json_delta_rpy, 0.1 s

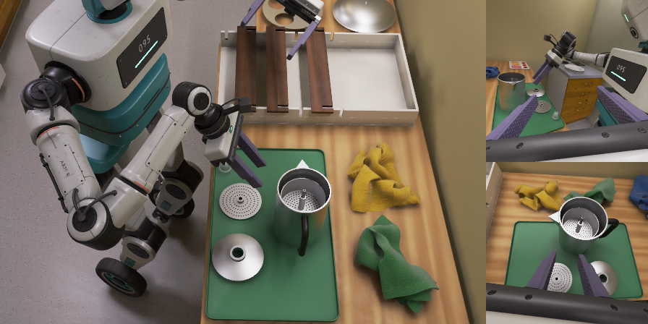R 493 -119 175, 51 14 -85, 26 -97 0, 47. L 382 187 289, -14 -97 -18, -94 7 34, 128. Camera 744 -749 1146, -24 53 -81, 91 42 0

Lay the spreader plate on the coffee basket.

{"right": {"position": {"x": -14.8, "y": -0.3, "z": -18.6}, "rotation": {"roll": 0.0, "pitch": -0.2, "yaw": 0.7}, "grip": 0.39}}
